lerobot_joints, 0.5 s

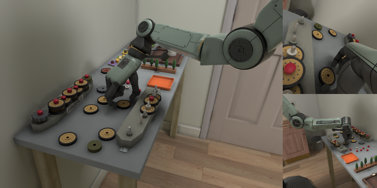R joints 10 26 63 37 -87 -86, 640 32 752, 0 1 -100, 26 97 0, 35, tips 20 19 135, 20 93 137, 8 52 90, -14 48 79. Torso joints 654. Base. Camera 185 562 1198, 50 -70 -51, -80 -59 3
{"j1.pos": 9.7, "j2.pos": 26.4, "j3.pos": 63.3, "j4.pos": 37.1, "j5.pos": -86.6, "j6.pos": -85.7, "grip.pos": 30, "thumb_x.pos": 20.2, "thumb_y.pos": 18.7, "thumb_z.pos": 135.2, "index_x.pos": 20.5, "index_y.pos": 93.3, "index_z.pos": 136.6, "middle_x.pos": 8.0, "middle_y.pos": 52.3, "middle_z.pos": 89.7, "ring_x.pos": -13.6, "ring_y.pos": 48.1, "ring_z.pos": 79.4, "t1.pos": 654.1, "forward.pos": 0.0, "left.pos": 0.0, "turn_left.pos": 0.0}

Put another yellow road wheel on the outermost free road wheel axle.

{"j1.pos": 9.7, "j2.pos": 26.8, "j3.pos": 59.3, "j4.pos": 37.3, "j5.pos": -83.7, "j6.pos": -87.8, "grip.pos": 24, "thumb_x.pos": 21.7, "thumb_y.pos": 21.6, "thumb_z.pos": 131.7, "index_x.pos": 22.0, "index_y.pos": 89.9, "index_z.pos": 132.0, "middle_x.pos": 7.9, "middle_y.pos": 52.9, "middle_z.pos": 89.3, "ring_x.pos": -13.6, "ring_y.pos": 48.2, "ring_z.pos": 78.7, "t1.pos": 653.9, "forward.pos": 0.0, "left.pos": 0.0, "turn_left.pos": 0.0}
